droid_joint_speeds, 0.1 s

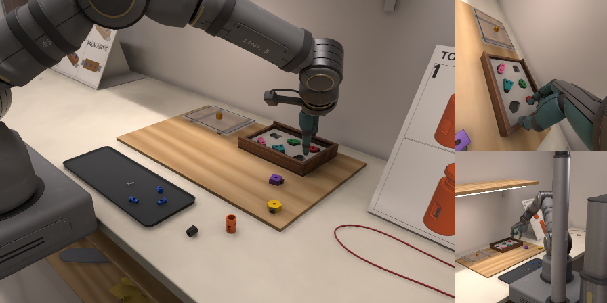R joints 39 50 4 67 39 53 -87, 560 -244 820, 0 0 -100, 88 48 0, 17, tips 12 19 105, 13 61 105, 5 36 62. Torso joints 457. Base. Camera -45 -607 1165, 64 61 -47, 70 -72 1

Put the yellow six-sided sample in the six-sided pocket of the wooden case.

[0.44, 0.04, 0.11, -0.10, -0.44, 1.05, -1.27, 0.74, 0.000, 0.000, 0.000, 0.000, 0.000, 0.000, 0.000, 0.000, 0.000, 0.000, 0.000, 0.000, 0.00]
